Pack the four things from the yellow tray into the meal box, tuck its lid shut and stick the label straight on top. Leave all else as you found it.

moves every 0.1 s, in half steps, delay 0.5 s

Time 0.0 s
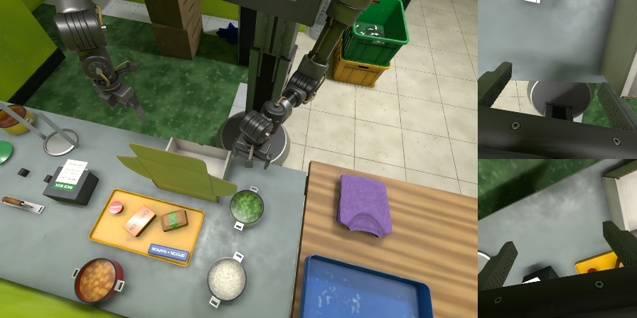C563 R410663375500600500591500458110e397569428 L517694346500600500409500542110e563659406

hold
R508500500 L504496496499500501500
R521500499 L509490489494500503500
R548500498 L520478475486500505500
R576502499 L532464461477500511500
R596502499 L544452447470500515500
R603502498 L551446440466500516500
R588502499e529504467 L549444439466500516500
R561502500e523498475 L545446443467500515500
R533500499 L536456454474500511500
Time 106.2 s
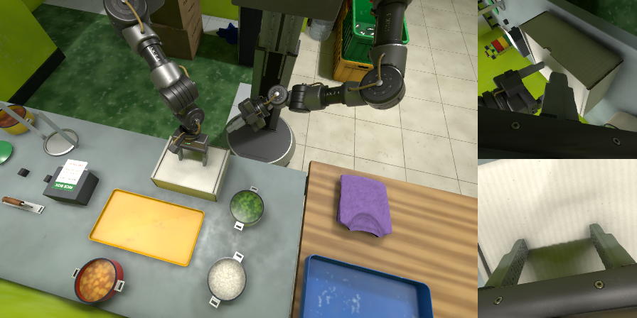C563 R464692344494597476403500525080e432594399 L495682372419550469559566454000e602618364

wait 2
R499498501 L504498490500498503500
R499482501 L512492478501494504510
R499454499 L529482455500484508507
R500426497 L544472439501476513512
R501412501 L558466422502464520500
R501414501 L563460412502456526513e551522515
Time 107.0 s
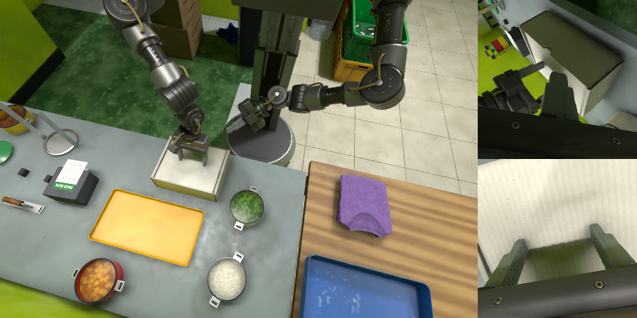C563 R464692344494597476403500524080e432594399 L495682371419550469559566454000e602618364

R501436501 L563462412501452527500e539530521
R499458499 L558462414501450527521e528534523
R497482500 L557464415501448527500e516538526
L560464418501448527503e507536524
R501500501 L564462416499448525500
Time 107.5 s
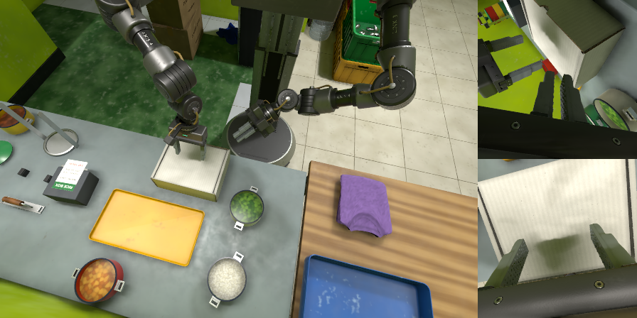C563 R464677344494597476403500524080e428584399 L505675356423540451559574468010e613620365

L567462417501450524500
L564464419501456521500
L558468428501464518500
L542474446500476511500e503494497
L528484465500486506500e503492494
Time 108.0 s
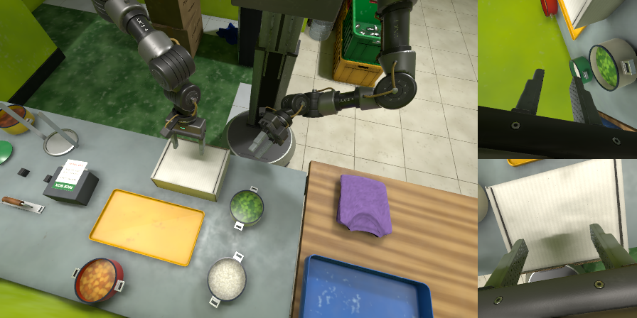C563 R464671344494597476403500524080e428580399 L519667337439527425550586490034e618626369

L513492485500494503500e502494496
hold
hold
hold
hold
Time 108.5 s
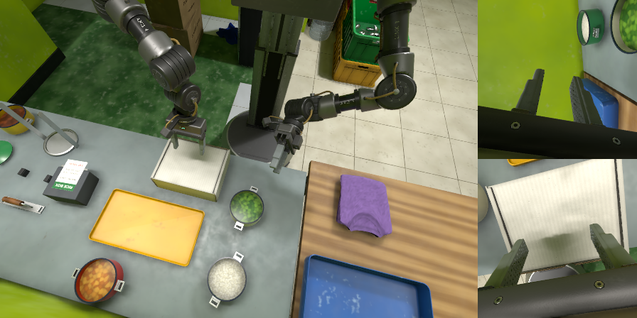C563 R464671344494597476403500524080e428580399 L532659320461520410538592504034e619629372

L500500500
B500500498
B501500492
B503500483
B506500473
R496502501 L494500500 B507500464
B509500455
R496500501 B510499448
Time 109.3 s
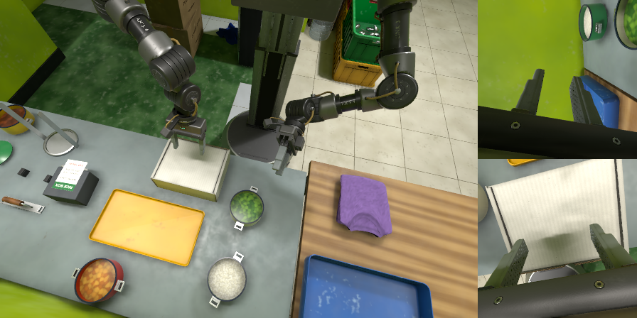C563 R464671344494597476403500525080e427580400 L533659319462520410537593505034e619628370

B512499441
R499500501 L499500501 B513499433
B515499428
B516499422
R497500500 L497500500 B516499418
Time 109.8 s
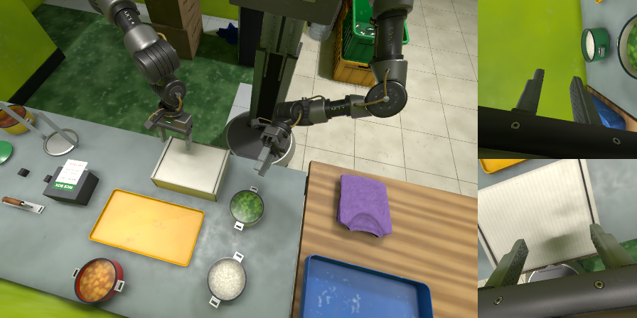C563 R450671350492597477406500534080e420580409 L517659318453520414537593501034e607628362

R499500501 B517499414
R500498503 B518498412
B518498409
R499500501 L499500501 B518498409
B518498410
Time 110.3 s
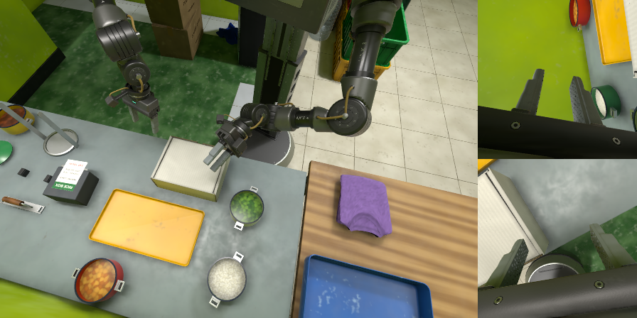C563 R420671370487597480416500555080e404580434 L478659324435520427537593493034e576628345

B518498413
B517498414
B517498418
B516498423
B515499429
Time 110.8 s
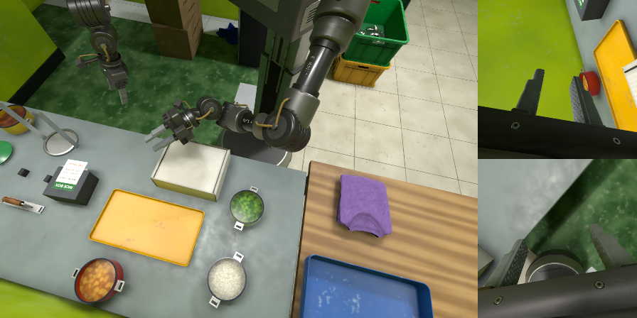C563 R390671405481597485437500577080e394580472 L430659344416520450533593482034e531628335

R501500499 L501500499 B513499437
B512499442
B510499449
R501498499 B508499457
L501498499 B507499466
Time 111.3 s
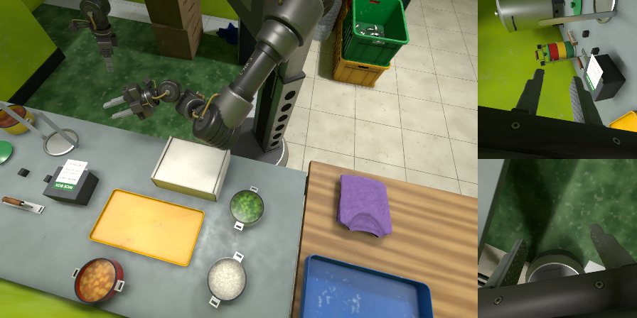C563 R371671451477597491464500593080e396580515 L390659380404520479526593472034e478628340

B505499475
R500500497 L502500496 B503499485
R500500494 L503500494 B501499493
hold
hold
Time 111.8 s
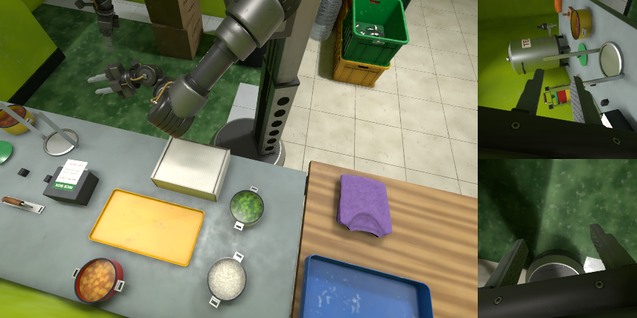C563 R367671479476597496482500598080e403580536 L372659405402520497520593468034e454628349

hold
hold
L499500490 B500500500
L498500474502500496500
L495504449507498487500
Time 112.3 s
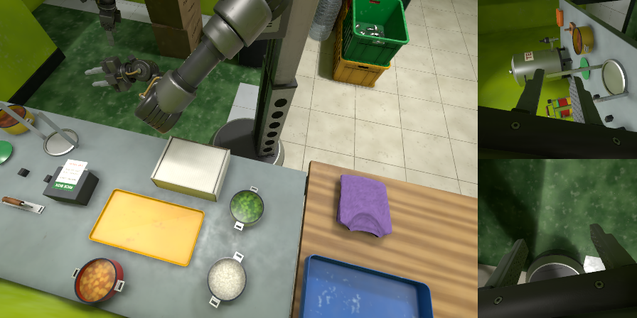C563 R366671484476597497486500599080e404580538 L370659411402520501519593467034e450628350

L493506432513494479500
L495510422520484472500
L497510422523472469500
L501512429525462471500e526492464
L503512431523456475500
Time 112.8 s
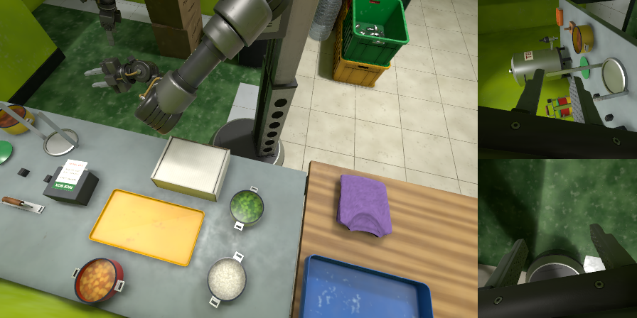C563 R366671484476597497486500599080e404580538 L369659408402522501520593468034e451626345

L506516431519452482500
L510520429513448488500
L513520432509448497500
L514520437506448506500
L514522437501448516500
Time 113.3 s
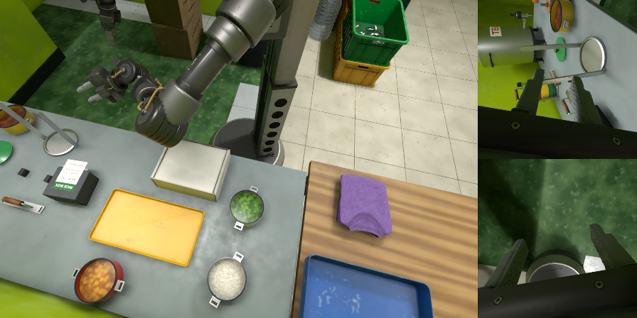C563 R367671484476597497486500599080e404580538 L368661391410542490543590488034e457621334

L515522438498450524500
R500500500 L515522438497452531500
L515526438495458535500
L517532437495468535500
L517534440494480531500
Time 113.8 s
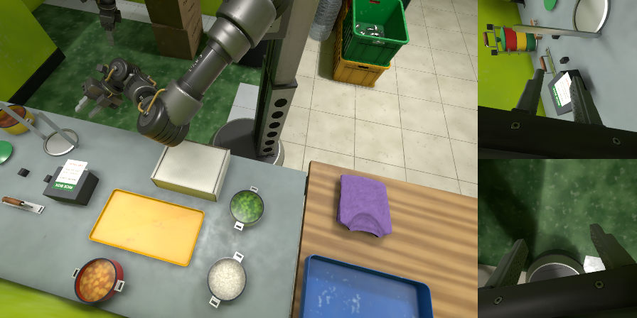C563 R367671484476597497486500599080e404580538 L371666373425550457545587521034e452618338

L514530451495490518500
L511522468497496508500
hold
hold
L500500500
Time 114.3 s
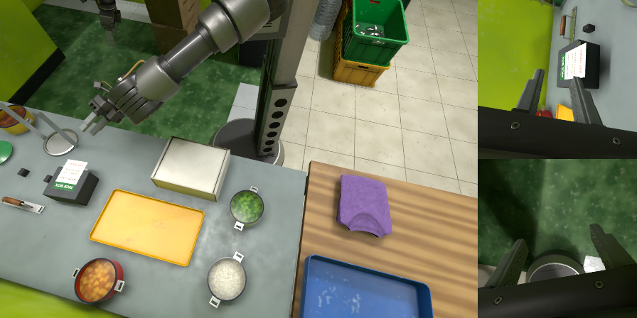C563 R366671484476597497486500599080e404580538 L375673357433529431511595528034e441612348

L500500500
hold
hold
hold
hold
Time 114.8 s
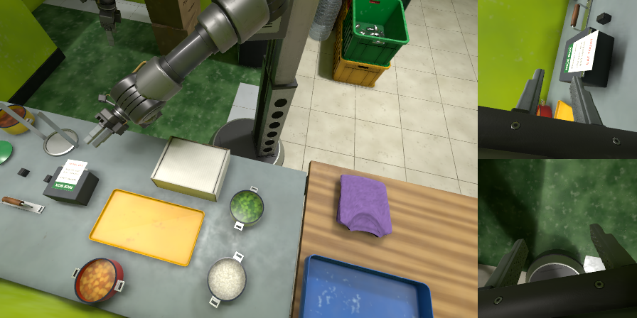C563 R367671484476597497486500599080e404580538 L377677352434523429505596527034e442614348

L501498499
hold
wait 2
L496508501
L490520501
L480540502
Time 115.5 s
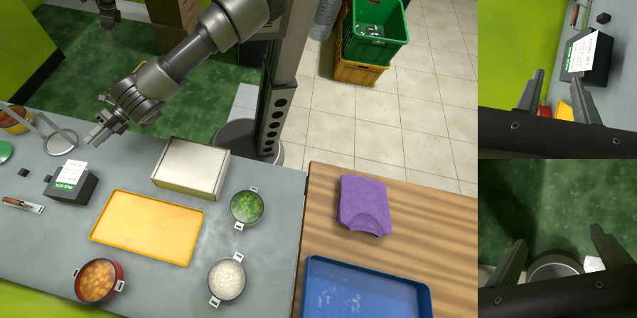C563 R366671484476597497486500599080e404580538 L377677352434523429505596527034e442614348

L472554499500500500497
L465562495
L462560489
L462548481
L462536472501500499497
L462522467
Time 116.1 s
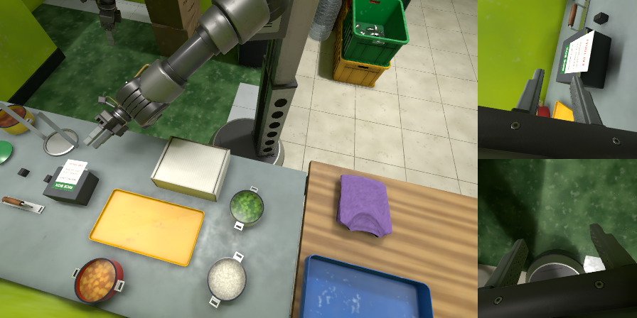C563 R367671484476597497486500599080e404580538 L374682352434523429505596527034e446622351

L467514465
L472510471
L481506480500502500486
L489500488
L496494496
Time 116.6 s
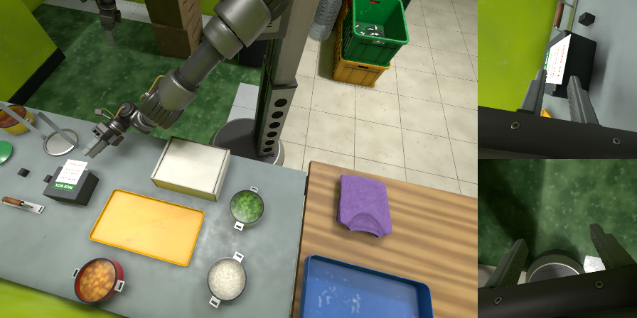C563 R366671484476597497486500599080e404580538 L366693348434523428505596527028e451633357

L500492497
hold
hold
L499500501501500501486
hold
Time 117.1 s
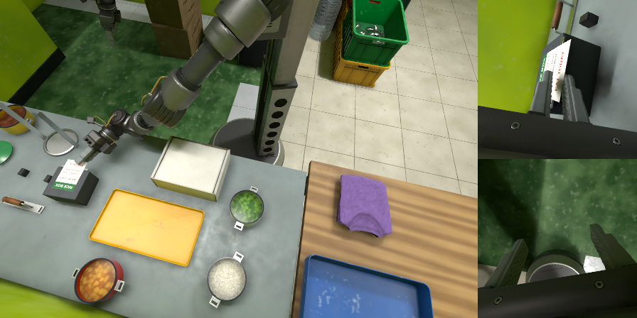C563 R366671484476597497486500599080e404580538 L360695342434523429505596527014e451635360

hold
hold
hold
hold
hold
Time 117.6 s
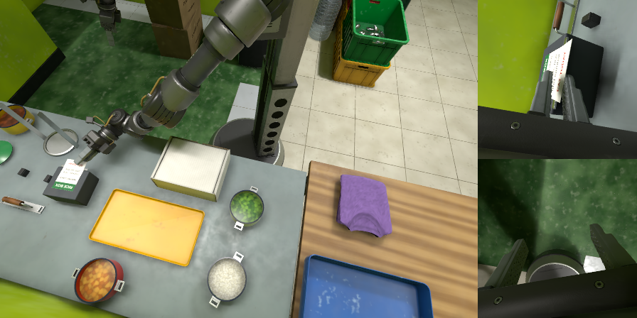C563 R366671484476597497486500599080e404580538 L360694341434524429505596527014e451635359

hold
hold
hold
L500490500
L501478499
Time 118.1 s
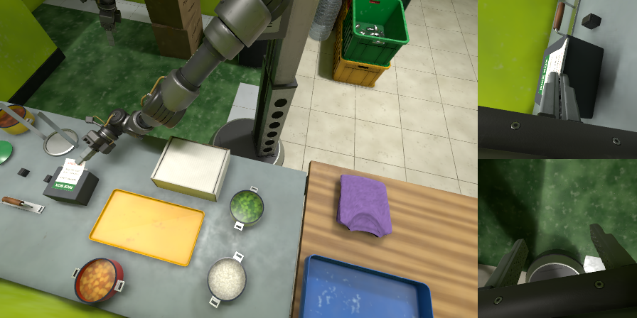C563 R367671484476597497486500599080e404580538 L360694341434523429505596527000e451634359

L500452497
L500430494
L500410492
L499400490
L497394491
L497394494
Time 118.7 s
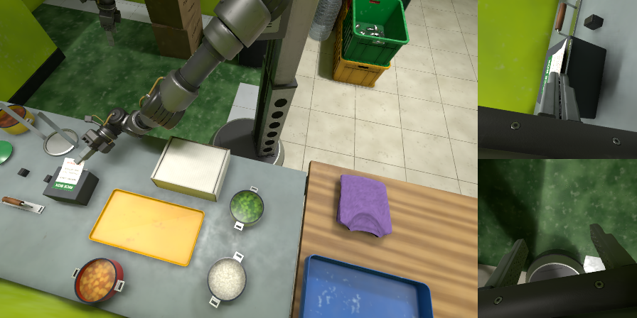C563 R366671484476597497486500599080e404580538 L360692341434524429505596528000e451633358

L499402499
L500414500
L501440501
L500460503
hold
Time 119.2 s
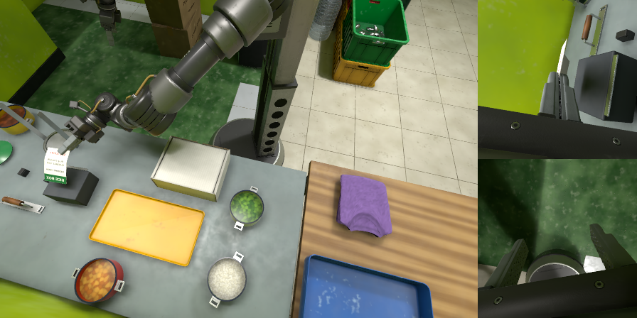C563 R366671484476597497486500599080e404580538 L359667339434524429505596528000e448617341

L499494499
hold
hold
hold
B500500502
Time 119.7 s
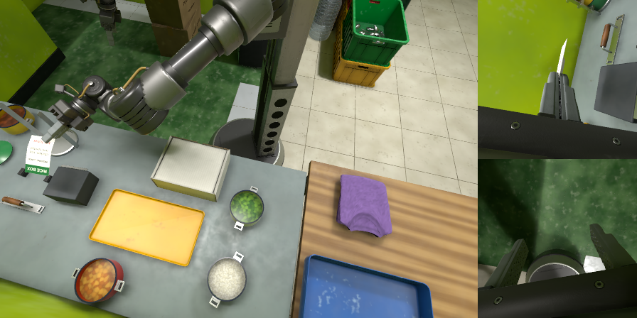C563 R367671484476597497486500599080e404580538 L359653340434524429505596528000e447608336

B499500508
B499500517
B498500527
R502498496 L504500496 B497500536
B496500545
B496500553
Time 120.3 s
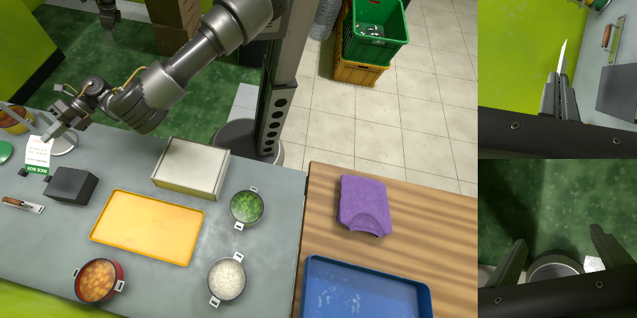C563 R366671484476597497486500599080e404580538 L359653340434524429505596527000e447608336

L501498499 B496500560
R500500497 L501498499 B495500566
B495500571
B494500577
L503500500500498500500 B494499582
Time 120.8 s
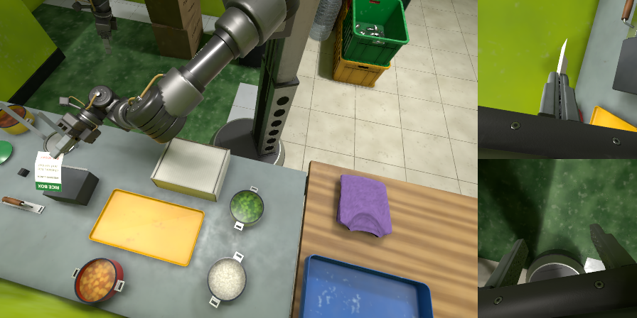C563 R366671468477597494476500597080e398580526 L374653324442524422502596528000e461608329

L503500500 B493499584
B493499586
B493499587
B494499586
B494499585
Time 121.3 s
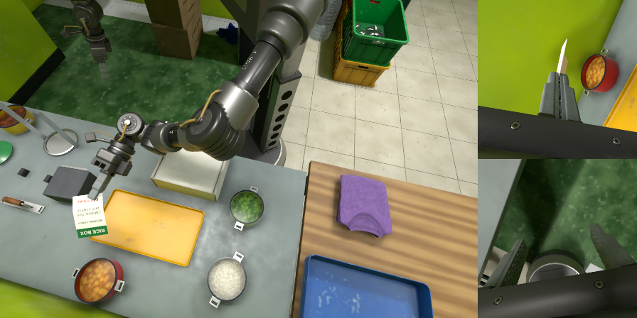C563 R371671426479597488451500587080e386580486 L418653289464524410494596527000e505607317

B494499584
B494499580
B494499577
B494499572
B495499566
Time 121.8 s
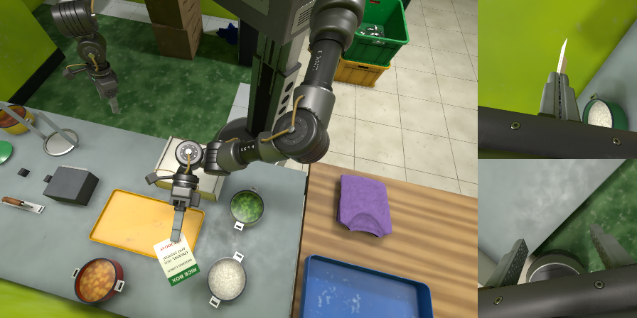C563 R389671386483597483429500571080e386580452 L471653267491524403487596525000e542608317

B496500559
B497500552
B497500545
R497500503 L497498500 B497500536
L497498500 B498500526
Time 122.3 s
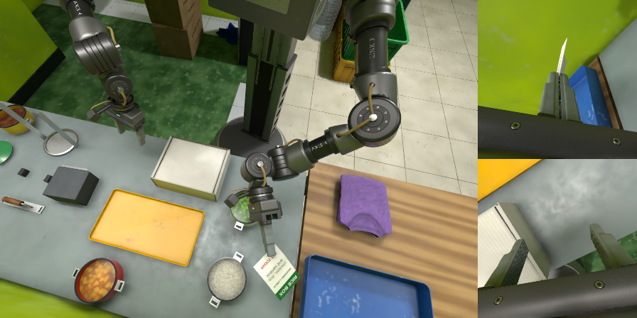C563 R420671350489597479411500546080e399580409 L535653261521524405480596520000e590608332

L496498501 B499500516
R496500501 L493500501 B500500507
hold
hold
hold
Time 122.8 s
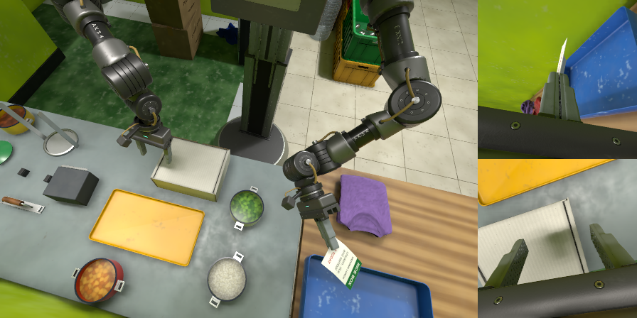C563 R441671335492597477405500531080e409580392 L568653266536524410477596516000e609608343

L503498500500502500500
hold
hold
hold
R506500497 L492490500
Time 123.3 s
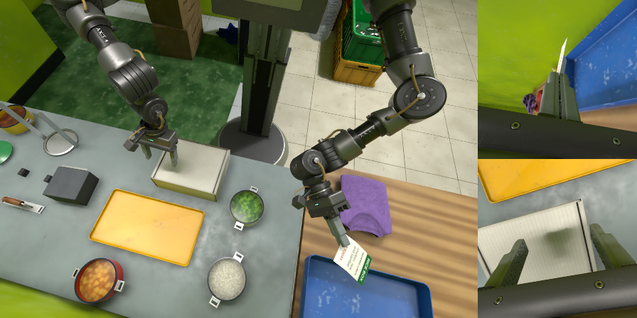C563 R443671333493597477404500529080e410580390 L571653267538524411477596516000e610608344

R517498495500498500473 L482476501
R537496489503498500500 L462452501500504500500
R553494486504496499460 L443436502500508500500
R561492480504494499500 L424424501503516500500
R560492481504494499500 L408424502504524502500
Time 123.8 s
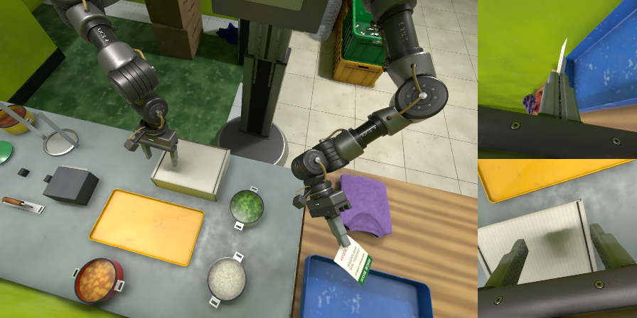C563 R443671333493597477404500529080e410580390 L571653267537524410477596516000e611608344

R547494485 L394434505504532502500
R533496491 L381448506504538502500
L375472509504542502500
L371494510504544502500
L372522512503546503500
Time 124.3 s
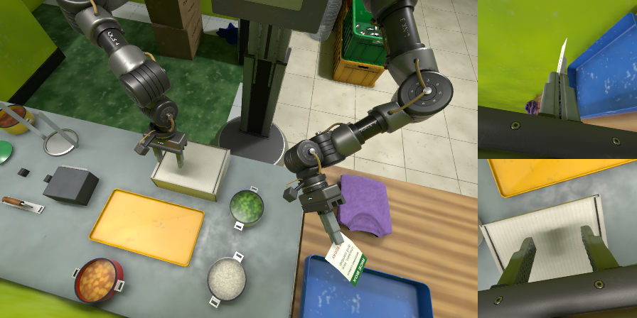C563 R453670330494598479403500526044e419580384 L559640267530525408478596519000e608602341

L375542512504546504500
L382562513504548504500
L391572516504550504500
L399584516503550506500
L403588518503548506500
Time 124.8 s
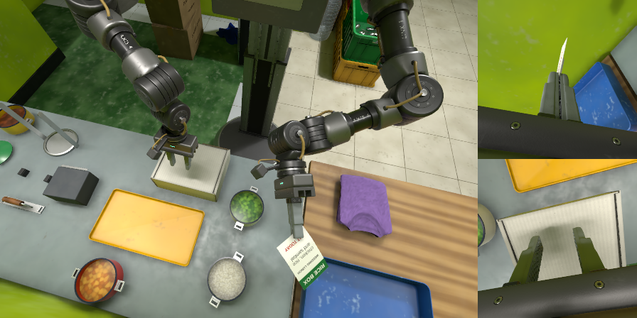C563 R459669329495598480403500525040e423580382 L529631268499529404485595529000e601610343

L408594525501546504500
L412592535500544503500
L416586548500540503500e453526517
L420582561499536501500e450526520
L428574578497532503500e457530525
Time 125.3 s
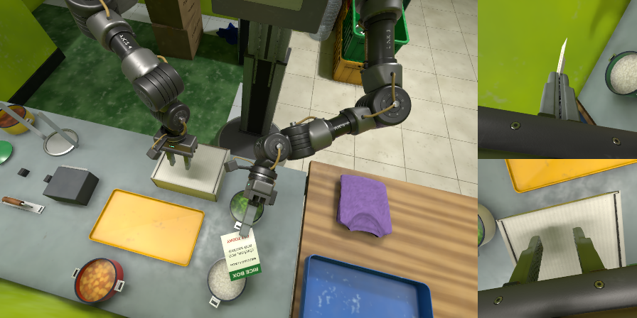C563 R459669329495598480403500525040e423580382 L502647271461530413494593535000e593620348

L436564589496526501500
L447550601496516501500
L455538607494508500500
L468526614494502500500
L475516618494498500500
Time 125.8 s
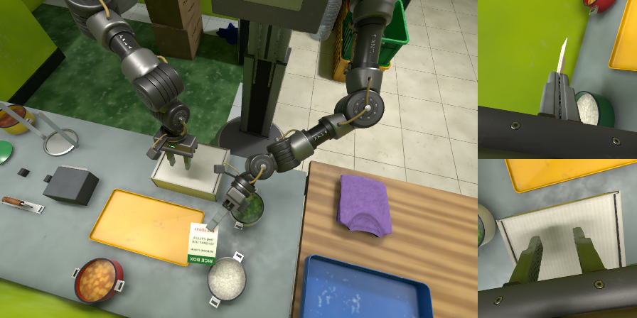C563 R459669328495598480403500525040e423580382 L481668282434529431504594535000e582627353

L483510618494498500500e496536534
L486502621494498500500
L493496620
L498492619497498500500
L501488610
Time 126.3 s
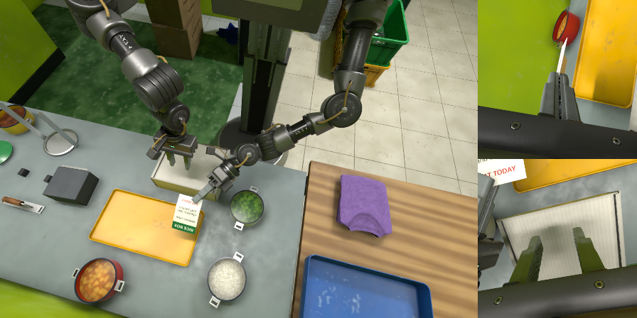C563 R459669328495598480403500525040e423580382 L469678307427526437507595531000e578637362

L501488599e487526535
L501490574
L502492548
L502496520
hold
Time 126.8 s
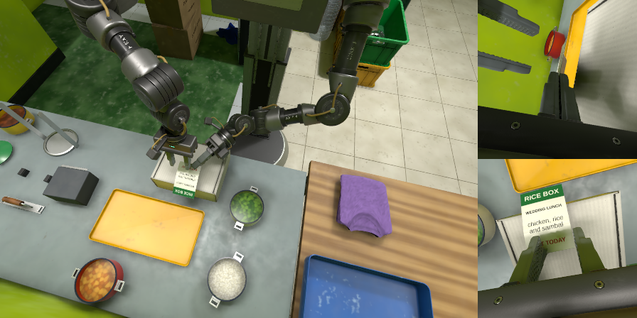C563 R459669328495598480403500525040e423580382 L467677337428524435507596527000e578646371

hold
hold
R501512501 L500512503
R503528506 L500528506
R503558511 L503546509
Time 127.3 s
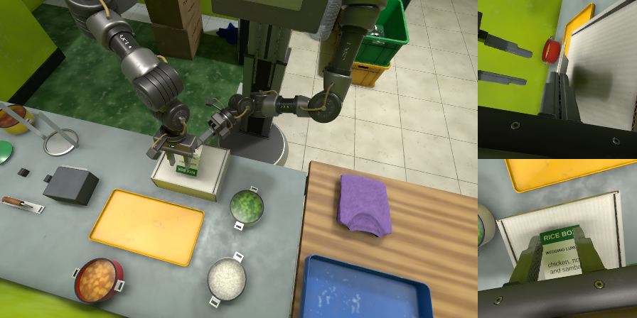C563 R459669329495598480403500525040e423580382 L468676350428524434507596527000e576649375

R504578516 L503552509
R505590517 L504552510
R504582513 L503538509
R501560507 L503522506
R501538504
